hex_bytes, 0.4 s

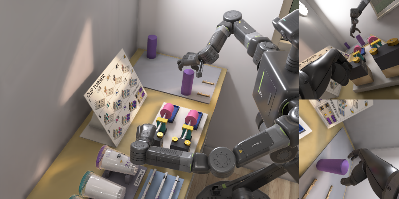R 268 1067 1571, 20 85 49, -92 0 39, 74, tips 15 2 124, 24 92 126, 6 91 125, -10 40 66, -21 40 59. L 70 1113 1107, 13 83 54, -13 55 -82, 0, tips 21 -44 80, 17 -51 125, 6 -43 75, -10 -40 67, -22 -39 60. Base. Camera 2029, 3 63 77, 100 -6 0

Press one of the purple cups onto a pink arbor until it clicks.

8D98099657F68037F63A2800800800800800800800800800800800800800800800800800800800800800FFF800800800800800800800800800800800800800800800800800800
